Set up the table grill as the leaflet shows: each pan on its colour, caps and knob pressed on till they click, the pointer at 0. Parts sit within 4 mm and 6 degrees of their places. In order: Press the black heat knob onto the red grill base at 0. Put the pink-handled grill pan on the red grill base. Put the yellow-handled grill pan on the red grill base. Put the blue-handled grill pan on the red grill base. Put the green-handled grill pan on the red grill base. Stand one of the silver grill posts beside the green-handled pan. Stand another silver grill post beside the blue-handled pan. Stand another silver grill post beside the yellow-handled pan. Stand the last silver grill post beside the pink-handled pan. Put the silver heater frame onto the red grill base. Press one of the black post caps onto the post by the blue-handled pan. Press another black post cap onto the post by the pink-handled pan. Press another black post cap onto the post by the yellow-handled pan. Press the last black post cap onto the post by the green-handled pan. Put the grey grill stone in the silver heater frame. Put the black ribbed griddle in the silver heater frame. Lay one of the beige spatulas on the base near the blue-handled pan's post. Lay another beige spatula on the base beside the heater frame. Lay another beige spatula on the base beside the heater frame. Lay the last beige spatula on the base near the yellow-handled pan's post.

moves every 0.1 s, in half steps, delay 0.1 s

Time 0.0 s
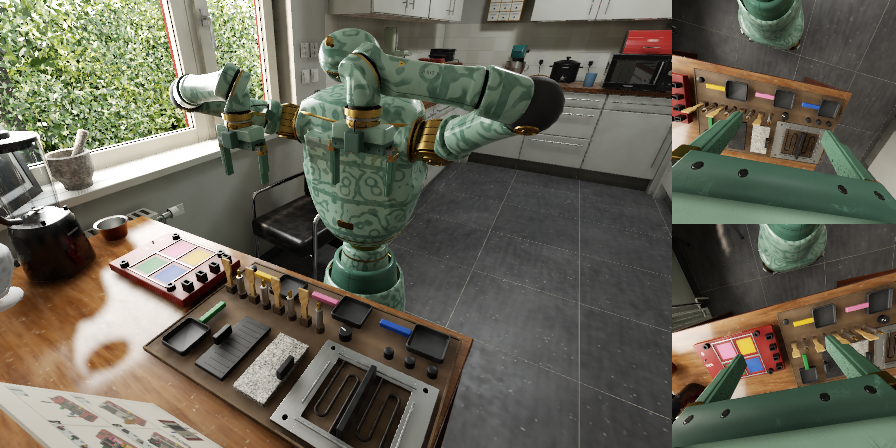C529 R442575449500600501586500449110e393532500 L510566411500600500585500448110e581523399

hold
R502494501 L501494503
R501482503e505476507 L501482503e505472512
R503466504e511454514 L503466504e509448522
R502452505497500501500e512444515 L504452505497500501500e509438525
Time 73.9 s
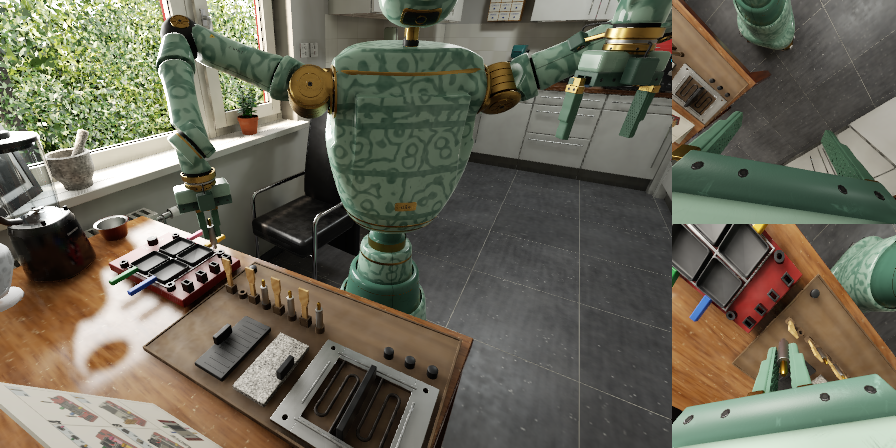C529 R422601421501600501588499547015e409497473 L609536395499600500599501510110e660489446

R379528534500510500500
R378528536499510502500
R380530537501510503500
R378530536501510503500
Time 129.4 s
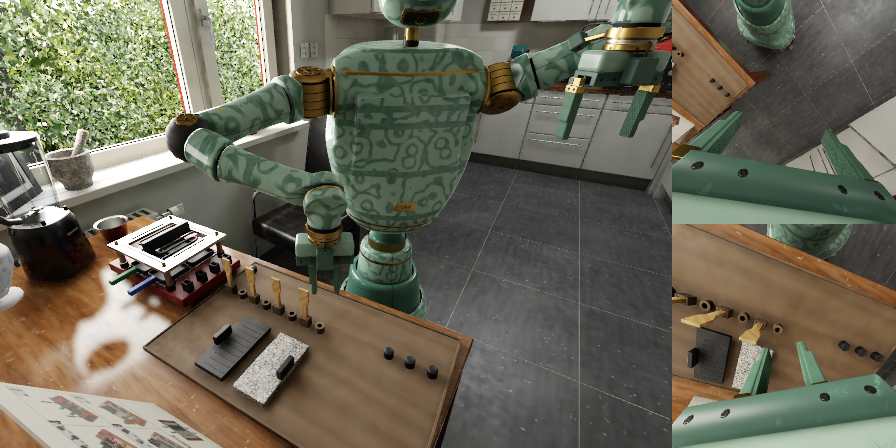C529 R496616386500600501600500507036e427540413 L609535395500600500599500510110e660489446

R606544442498484499500
R606548442498484499500
R605548444498484499500
R596546449499486497500
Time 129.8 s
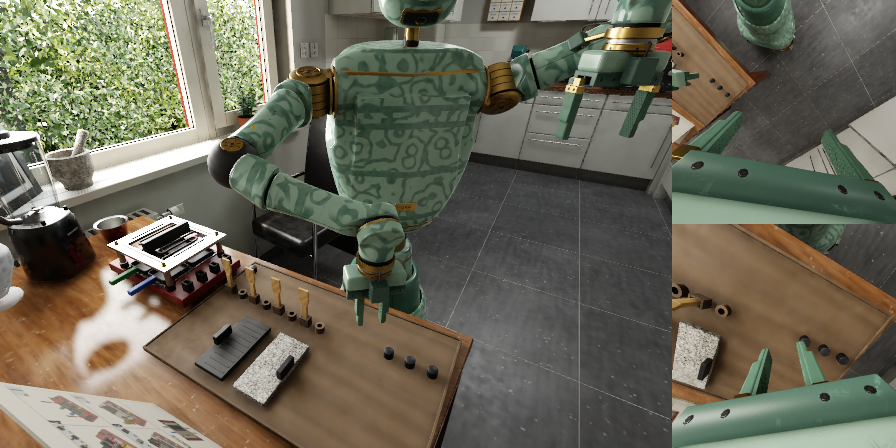C529 R519625374499600501598500519036e451548399 L609536395500600500599500510110e660489446

R582540455499488497500
R558528467498490499500
R539518477496494498500
R517510489
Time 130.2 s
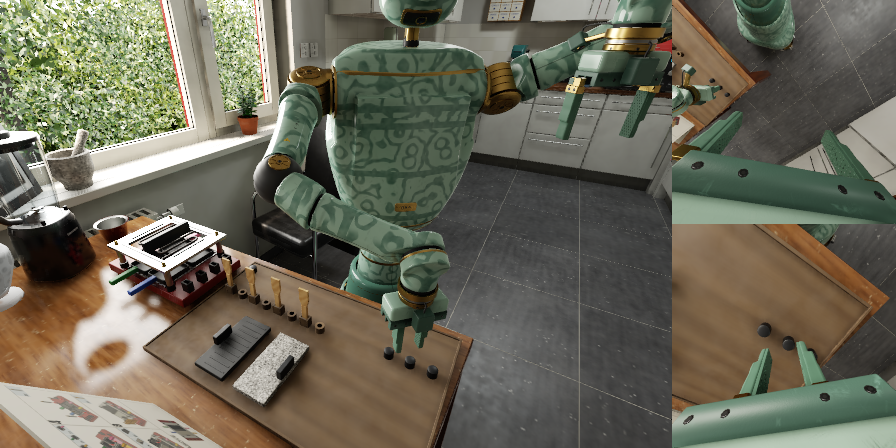C529 R535632366500600501596500527036e472555395 L609536395499600500599501510110e660489446

R502504496498498499500
hold
hold
hold
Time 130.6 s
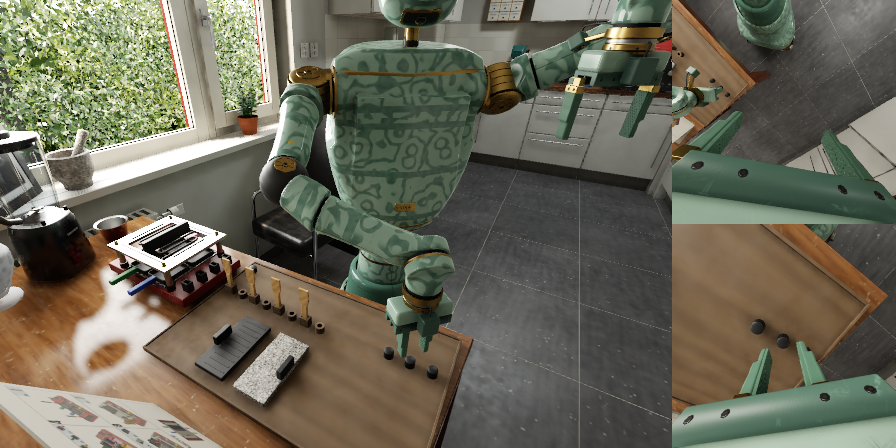C529 R536633365500600500596500528036e474556395 L609536395499600500599501510110e660489446

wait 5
R498500499
hold
hold
R499498502
R499500502
R500508500
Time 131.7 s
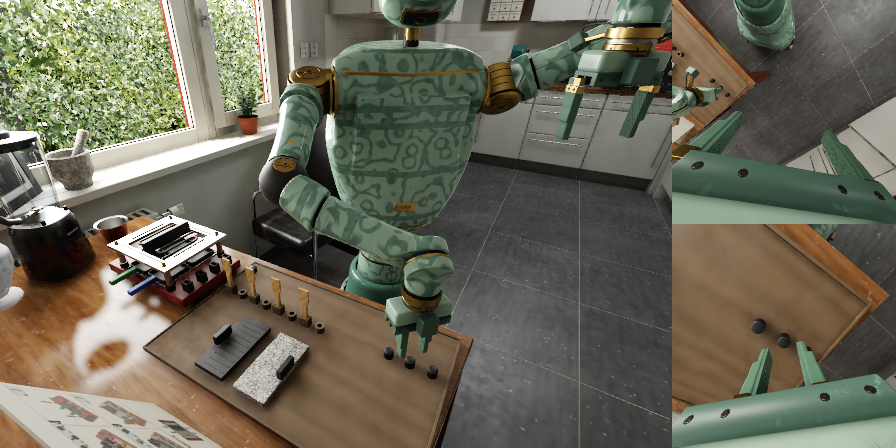C529 R536634365500600500596500528036e474556395 L609536395499600500599501510110e660489446

R500518500
R499530502
R499540502
R500536500
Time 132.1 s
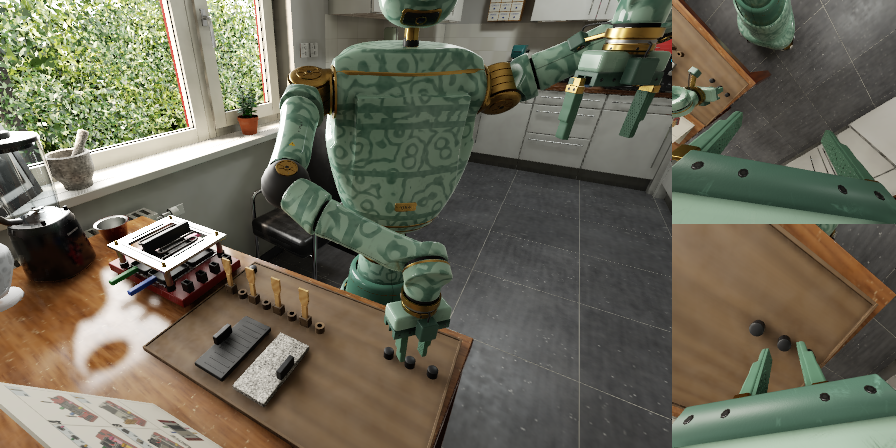C529 R536637365500600500596500528036e475558396 L609536395499600500599501510110e660489446

R500526500
hold
R499502502
hold
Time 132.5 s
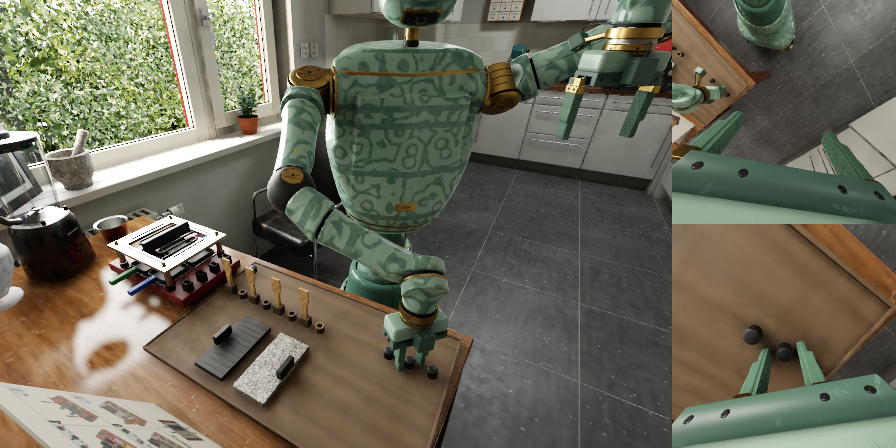C529 R536643365500600500596500528036e477561397 L609536395499600500599501510110e660489446

R499500502500502500500
R500500500500502500464
hold
hold
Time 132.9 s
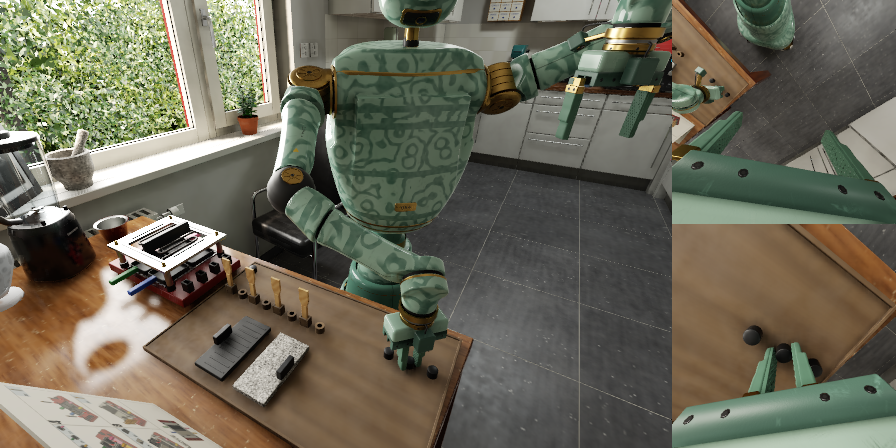C529 R535643365500600500596500527020e477561397 L609536395499600500599501510110e660489446

hold
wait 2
R499484502
R494466503
R478448507
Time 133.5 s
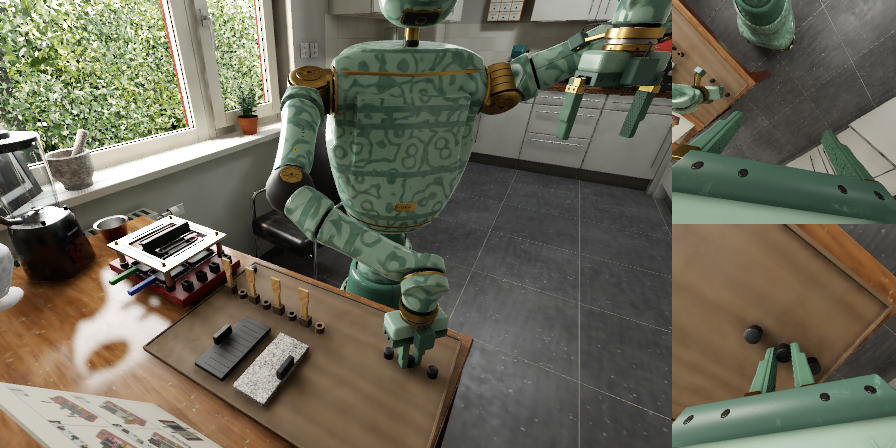C529 R535641365500600500596500527020e476561397 L609536395499600500599501510110e660489446

R461438514
R435440525
R410446534
R394450540
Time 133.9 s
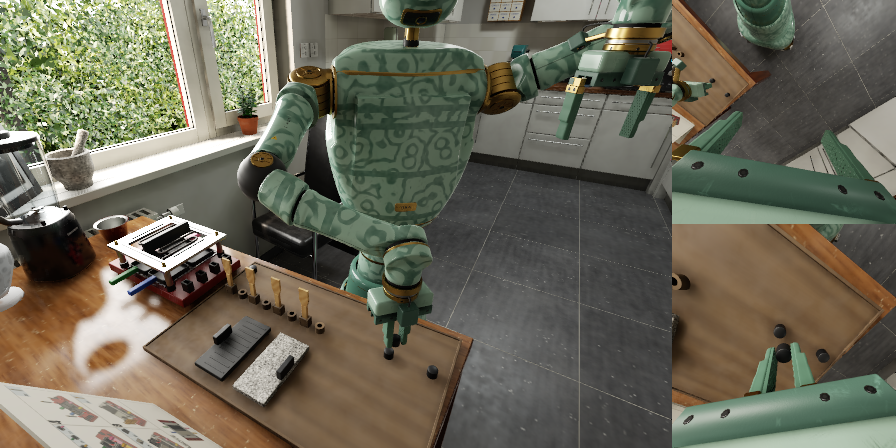C529 R525629368501600499596500527020e464554396 L609536395499600500599501510110e660489446

R388450541
R383450543
R383452543
R385454544
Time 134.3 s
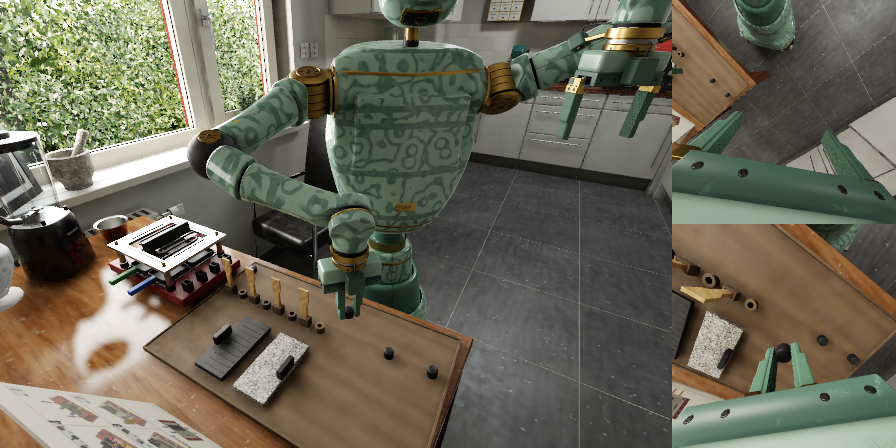C529 R501618377501600499596499527020e440546404 L609536395499600500599501510110e660489446

R385458544
R380470544
R378484545
R375494546
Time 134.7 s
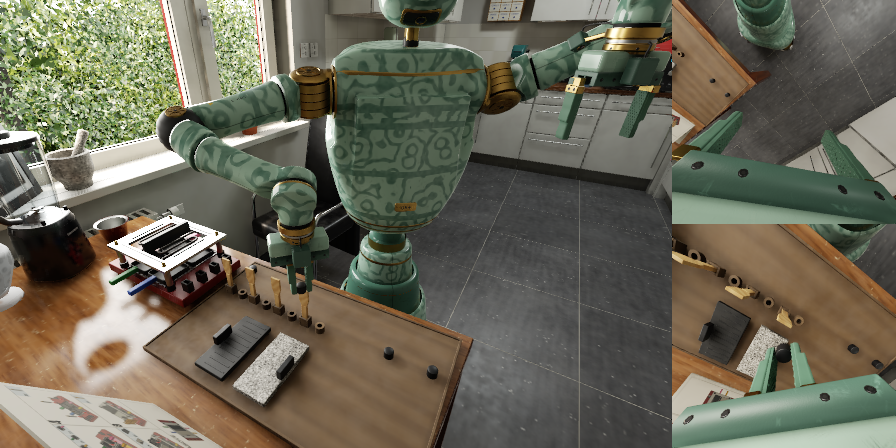C529 R477611386501600499596499527020e420538421 L609536395499600500599501510110e660489446

R377498547
R376498548
R377498547
R377498547
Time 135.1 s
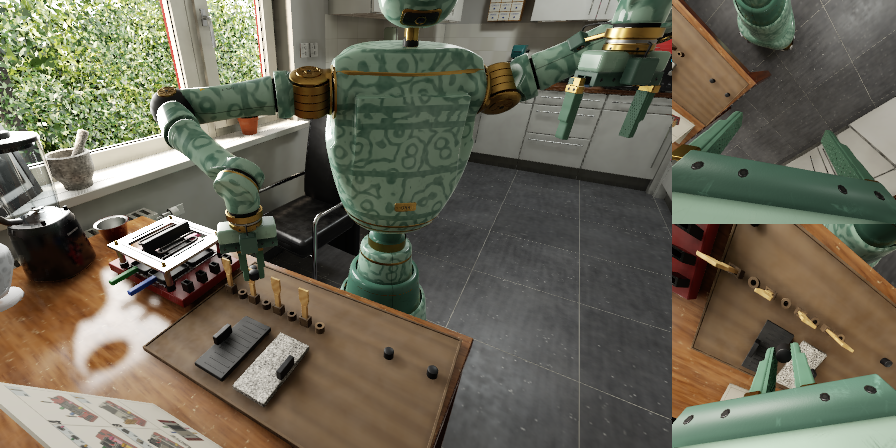C529 R451610395501600500596499527020e407532445 L609536395499600500599501510110e660489446

R376496544
R375496546e492478588
R378498545e498482582
R379498546e503484569
